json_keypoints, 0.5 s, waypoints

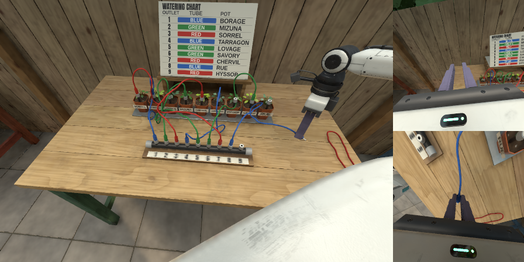R 325 -534 117, -13 4 -99, 40 -91 -9, 13. L 699 217 505, 85 -39 -36, -42 -91 0, 24. Base. Head -25 49. Camera 140 -33 570, 59 -28 -76, -43 -90 0
{"right": {"points": [340.1, -538.7, 235.5, 317.9, -518.9, 118.1, 331.3, -549.3, 115.2]}, "left": {"points": [597.9, 264.1, 548.3, 690.2, 197.0, 505.0, 708.7, 237.1, 504.9]}, "base": [0.0, 0.0, 0.000], "head": [-0.440, 0.857]}

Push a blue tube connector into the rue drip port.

{"right": {"points": [379.0, -583.2, 320.9, 424.2, -540.1, 217.9, 431.5, -559.0, 215.3]}, "left": {"points": [598.4, 265.2, 547.6, 690.0, 197.3, 504.2, 709.0, 237.2, 504.1]}}
